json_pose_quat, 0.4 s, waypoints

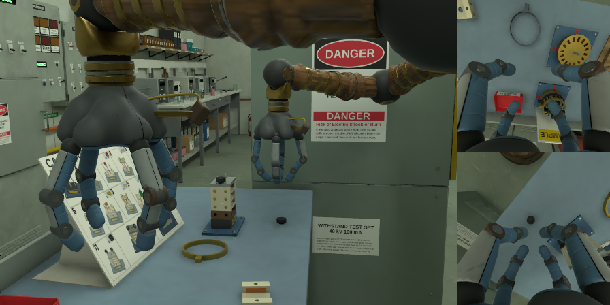R 590 -229 981, 0 0 -100, 97 23 0, 38, tips 0 -29 179, 29 0 179, 0 29 179, -28 0 179. L 539 541 1079, 0 0 -100, -93 37 0, 99, tips 0 59 179, 60 0 179, 0 -59 179, -59 0 179. Camera 154 1022 1274, 42 -89 -17, -91 -42 -2
{"right": {"position": [0.590, -0.229, 0.981], "rotation": [0.001, 0.620, 0.784, 0.000], "gripper": 0.038, "thumb": [0.000, -0.029, 0.179], "index": [0.029, 0.000, 0.179], "middle": [0.000, 0.029, 0.179], "ring": [-0.028, 0.000, 0.179]}, "left": {"position": [0.539, 0.541, 1.079], "rotation": [0.001, 0.559, -0.829, 0.000], "gripper": 0.099, "thumb": [0.000, 0.059, 0.179], "index": [0.060, 0.000, 0.179], "middle": [0.000, -0.059, 0.179], "ring": [-0.059, 0.000, 0.179]}}

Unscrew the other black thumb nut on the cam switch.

{"right": {"position": [0.611, -0.209, 1.034], "rotation": [-0.001, 0.842, 0.539, -0.002], "gripper": 0.037, "thumb": [0.000, -0.028, 0.179], "middle": [0.000, 0.028, 0.179]}, "left": {"middle": [0.000, -0.060, 0.179], "ring": [-0.060, 0.000, 0.179]}}
